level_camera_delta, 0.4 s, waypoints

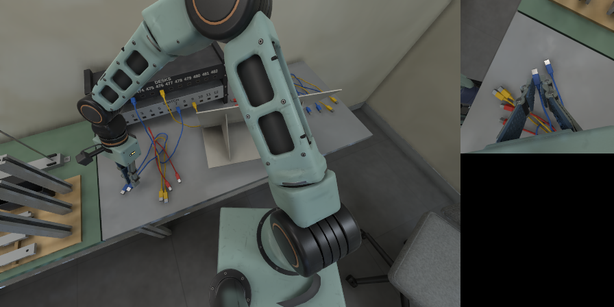R -326 584 226, -13 96 -26, -90 -1 43, 13. Base. Camera 1405, 0 87 49, 100 0 0

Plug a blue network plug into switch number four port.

R516468538496552503487
